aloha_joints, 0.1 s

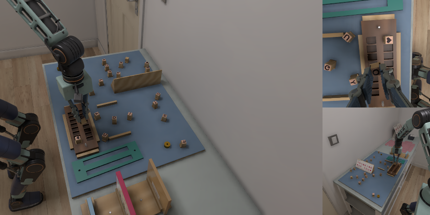R joints 28 33 -18 101 13 49 27, 404 -331 107, 0 1 -100, -98 -20 0, 17. Torso joints 335. Base. Camera 359 -949 781, 37 59 -72, 90 -43 11
[0.490, 0.576, -0.311, 1.755, 0.228, 0.851, 0.464, 0.12, 0.335, 0.000, 0.000, 0.000]

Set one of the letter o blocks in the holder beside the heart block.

[0.521, 0.585, -0.356, 1.753, 0.253, 0.859, 0.535, 0.08, 0.335, 0.000, 0.000, 0.000]
